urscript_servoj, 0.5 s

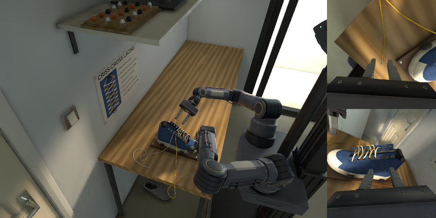R joints 65 97 95 103 -73 53 -80, 529 -124 146, 35 84 -41, 83 -7 56, 42. L joints 27 60 61 122 -78 71 123, 359 89 77, 0 0 -100, 64 -76 0, 30. Torso joints 535. Base. Camera 363 818 1047, 21 -73 -65, -96 -28 0
servoj([1.1390, 1.6852, 1.6498, 1.7912, -1.2706, 0.9318, -1.3921]) # right
rq_move(158) # right
servoj([0.4661, 1.0481, 1.0619, 2.1236, -1.3644, 1.2467, 2.1541]) # left
rq_move(185) # left
set_torso([0.535])
set_base([0.000, 0.000, 0.0000])

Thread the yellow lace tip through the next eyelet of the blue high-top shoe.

servoj([0.4473, 1.0806, 1.0210, 2.1244, -1.4053, 1.2268, 2.1774]) # left
rq_move(199) # left
set_base([0.000, 0.000, 0.0001])
